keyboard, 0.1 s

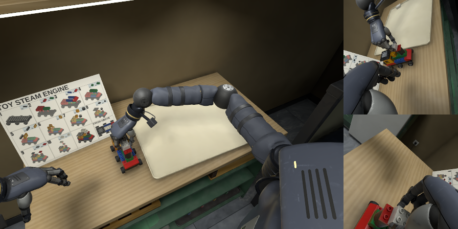R -173 684 505, 0 100 0, -85 0 -52, 15, tips 15 25 124, 15 66 125, 7 45 62, -10 42 56, -22 41 51. L -324 563 237, 0 100 0, -53 0 -85, 96, tips 15 12 123, 21 -106 124, 4 -106 125, -13 -107 122, -28 -104 102. Base. Camera 818, 1 71 71, 100 -2 0

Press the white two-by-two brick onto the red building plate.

R> r1 x13 thumb 0 -9 2 index -1 9 2 ring 0 -1 0
